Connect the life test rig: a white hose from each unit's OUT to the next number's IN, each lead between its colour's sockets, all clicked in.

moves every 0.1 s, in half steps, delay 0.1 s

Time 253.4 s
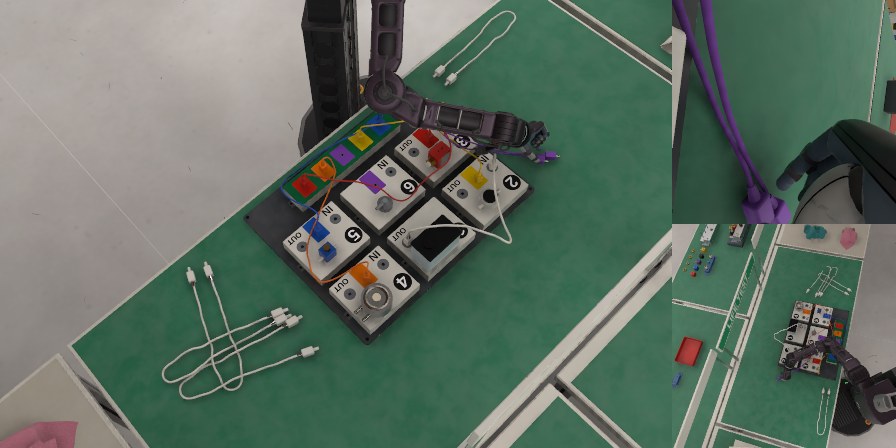C564 R599864474556577468524523594016t512520604i513561606m505536563r491534555l482533549e509811483

R489474505
hold
hold
R503502501
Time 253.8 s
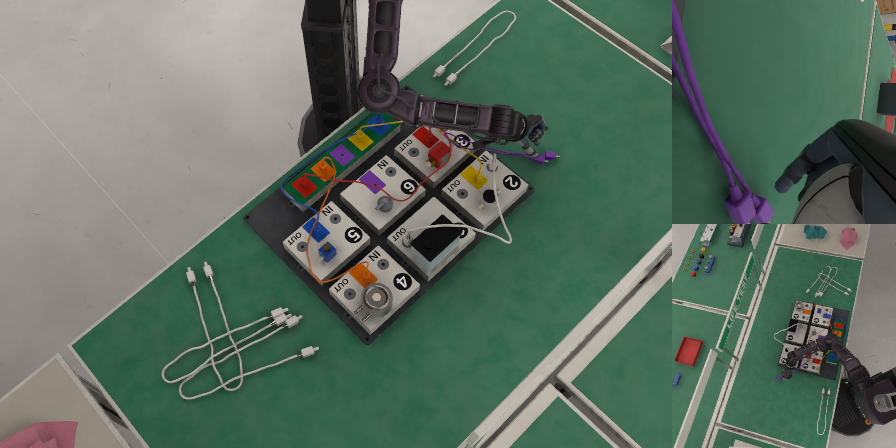C564 R597859475556576468524523594015t512520604i513559606m505536563r491534555l482533550e506808481

R509516499499506498500
R515532497499512498500
R512536499
R506528501
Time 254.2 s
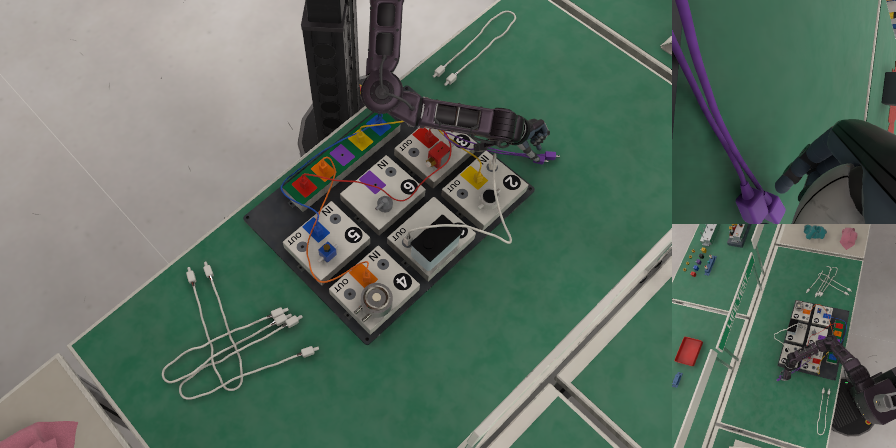C564 R599865474554576465529523593015t512520604i513559606m505536563r491534555l482533550e508811484

R501518502
R499508503
hold
hold
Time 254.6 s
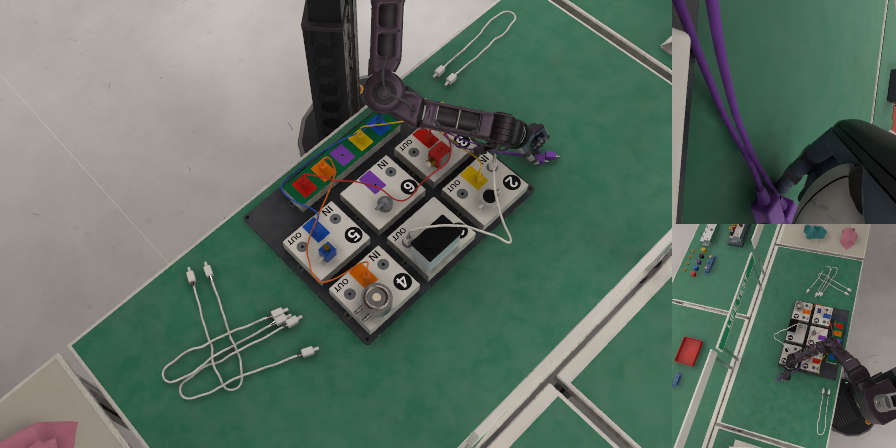C564 R599867474555576464529523593015t512520604i512558606m505536563r491534555l482533550e509813484

hold
Rt500504500i500494500
hold
Ri501494500
Rt500499500i501493499
Rt501504499m500500499
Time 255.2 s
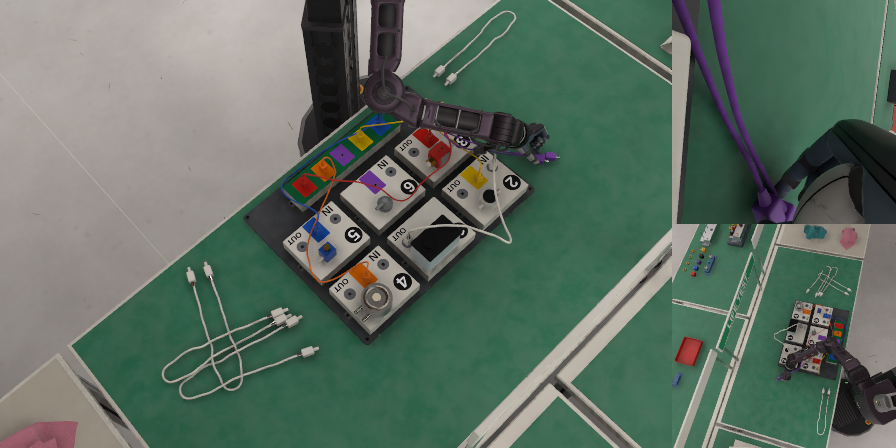C564 R599867474555576465529523593010t512522604i513554606m505536563r491534555l482533550e509813485

Rt501509498i502489497m500500498r500500498l501500499
Rt501515496i502486495m500500497l501500498
Rt501514497m500500497r500500497
Rm500500497l501500498
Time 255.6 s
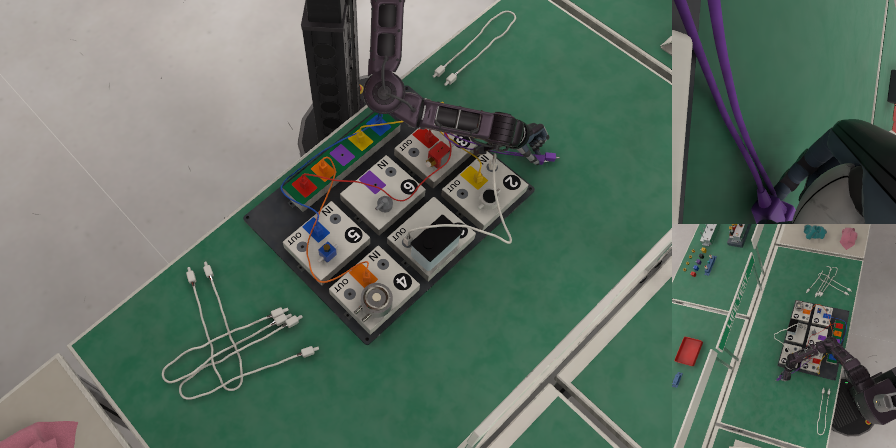C564 R599867474554576465529523593008t512523604i513551605m505536560r491534553l482533548e509813485

R501500502m500500497r500500498l500500498
Rt501513497r500500498
Rm500500497r500500498l500500498
Rr500500498
Rt501514496m500500497r500501498l500501498
Rr500501498
Rm500500498r500501498l500501498
Ri502486495m500501498
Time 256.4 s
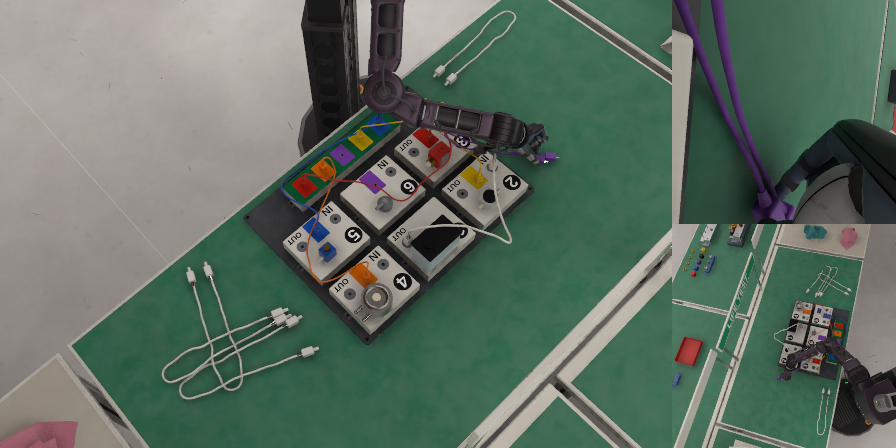C564 R599867474554576464529523593008t512523604i513551605m505537554r492534549l482534544e509813485

Rr500501499l500501499
Rr500501499
hold
Rr500501499
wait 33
Ri502487496
Rt501509498i501491497m500500502r500499501l500500501
Rt501502499i500500499m500499506r500498505l500499503
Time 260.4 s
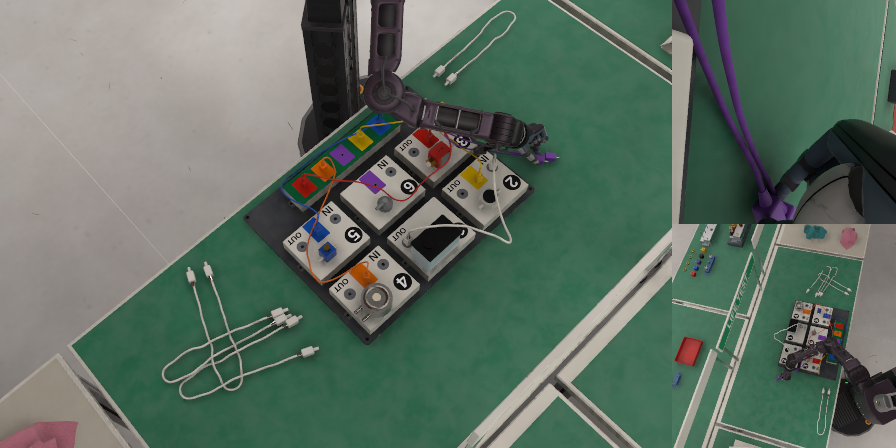C564 R599867474554576465529523593008t512523604i513551606m505538553r492536547l481535543e509813485

Rt501498500i500506500m500500506r500499506l501497505
Rt501497500i500507500m500499507r500499507l501498506
Ri500506500
Ri500506500m500499503r500499503
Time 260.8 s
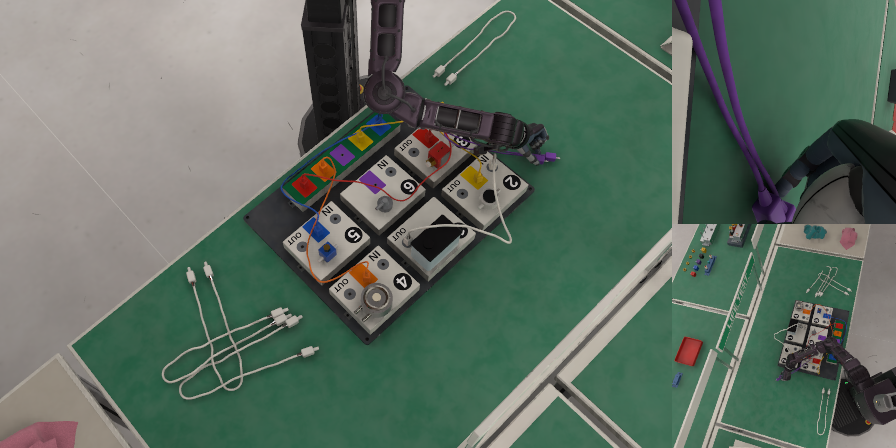C564 R599867474555576464529523593012t513521604i513555605m505537560r492534554l482533548e509813485

Rm500500502l500500501
hold
Ri500504501
R501500502
R501490502
R499478503i499504501
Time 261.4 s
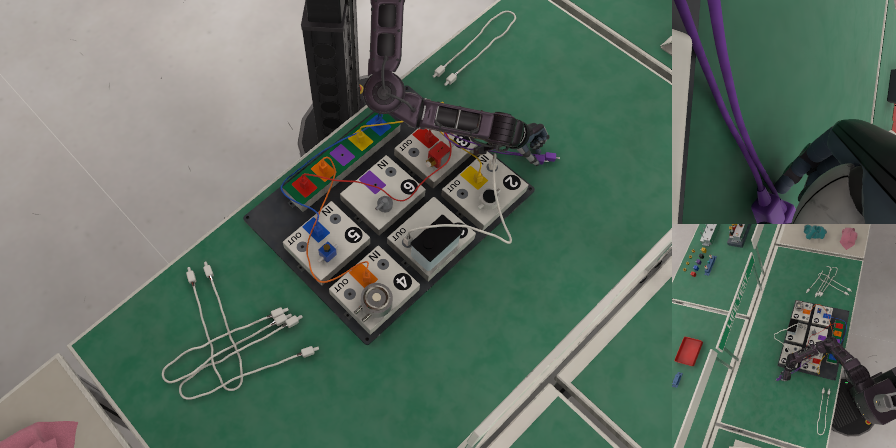C564 R599867474554576465529523593015t513520604i513559605m505536562r492533555l482533550e509813485

R493464504i499500500
R487458506i500497500
R489472505
R497490502
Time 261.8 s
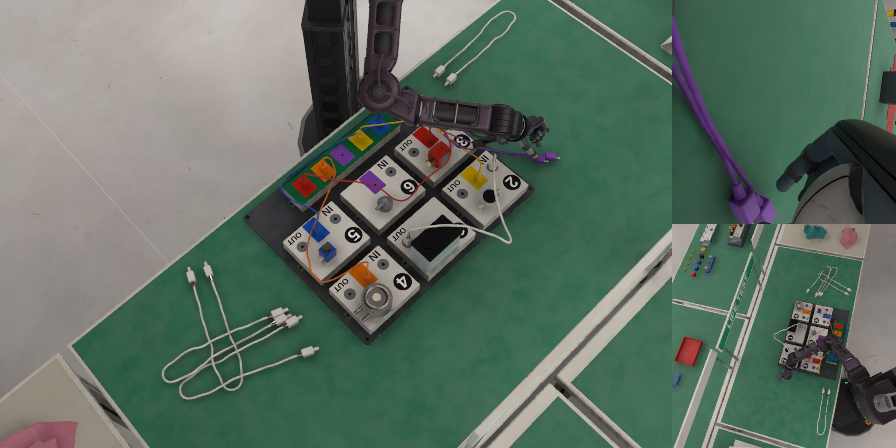C564 R597860475554576464529523593015t513520604i512560606m505536562r492533555l482533550e506809482

hold
hold
R517502500506502508500
R531506499510504518500
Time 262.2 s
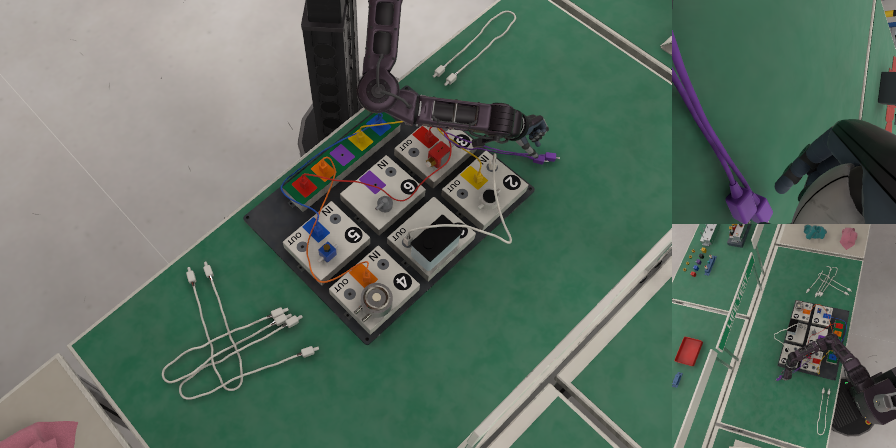C564 R598860475553578465529522593014t513520604i513558606m505536562r492533555l482533550e508808482

R539508498510504522500
R539508498510504525500
R538508499511506524500
R533508499509506520500
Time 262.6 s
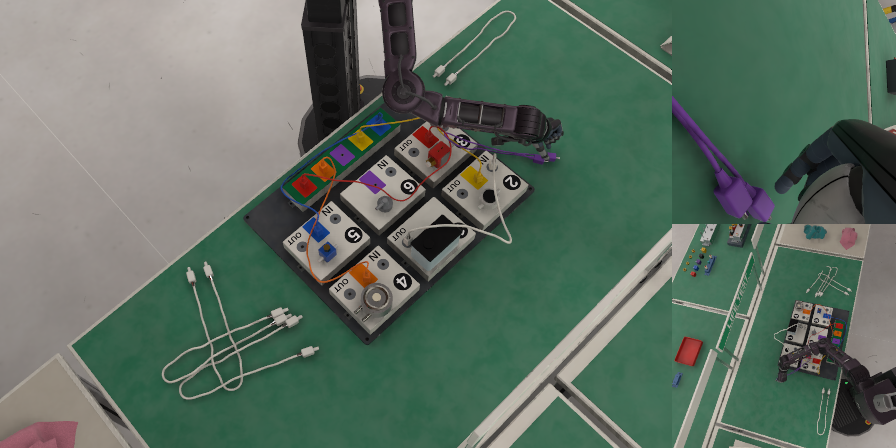C564 R605862474539587470528520594014t513520604i513558606m505536562r492533555l482533550e519809481

R522516500506502513500
R507522503
R499520503
R498512501
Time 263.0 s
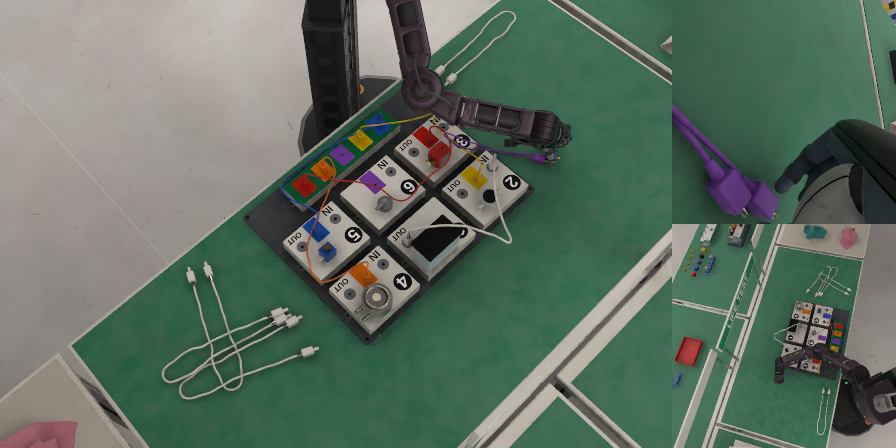C564 R609866474532591473528519594014t513520604i513558606m505536562r492533555l482533550e529811484

hold
hold
Rt500504500i500494500
hold
Ri500494499
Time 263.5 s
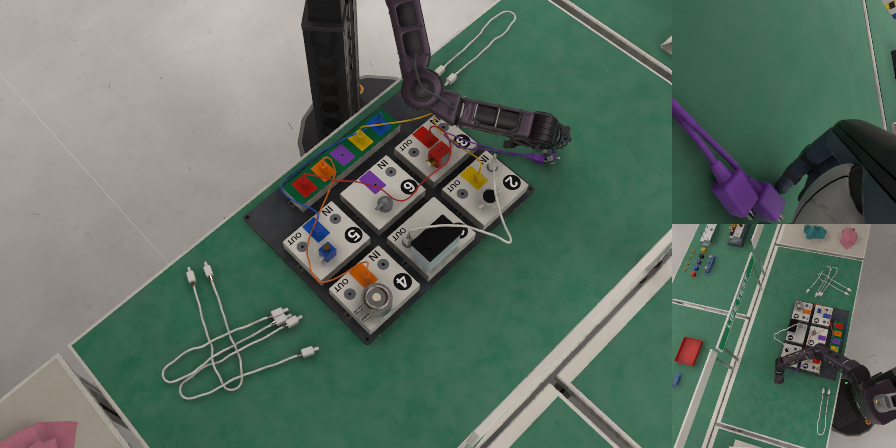C564 R609867474532591473528518594012t513522604i513556606m505536562r492533555l482533550e529811484

Rt500504500i501493499
Ri501494500
Rt500499500i500501500
Rt500504499i500497499m500500499r500500499
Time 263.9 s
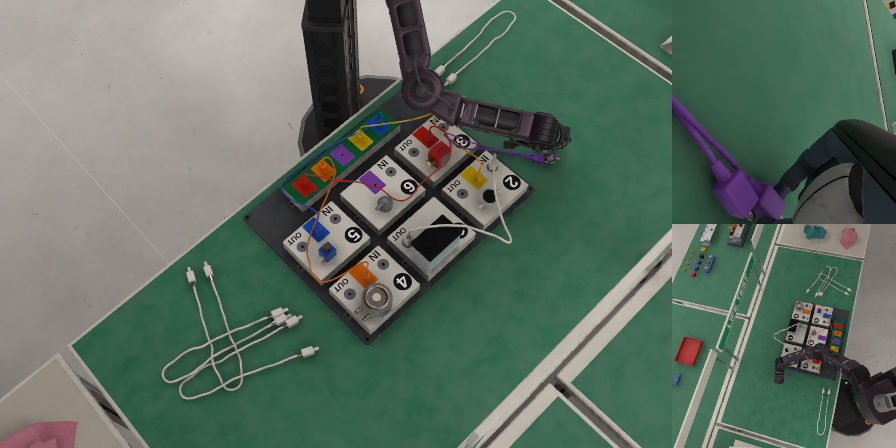C564 R609867474532591472528519594007t513524605i513551606m505536562r492533555l482533550e529811484

Rt500509498i501493497m500500497r500500498l501500498
Rr500500497
Rt501509498i502491497m500500497
Rm500500497r500500498l501500498
